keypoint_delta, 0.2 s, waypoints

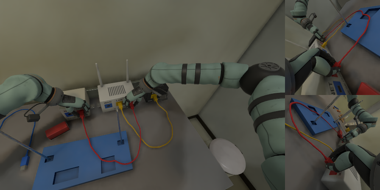R -15 437 337, -9 99 13, -93 -4 -36, 12, tips 12 28 104, 18 52 105, 3 52 105. L -225 438 281, -1 100 5, -94 1 -34, 10, tips 17 -28 104, 18 -51 106, 5 -51 106. Base. Camera 1251, 6 73 68, 100 -8 0

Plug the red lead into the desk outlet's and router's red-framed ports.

R499501502490500496512501504t501515495i500490496m500494498 L500501500509500506489501500t500471486i499521490m499511495 B500500500
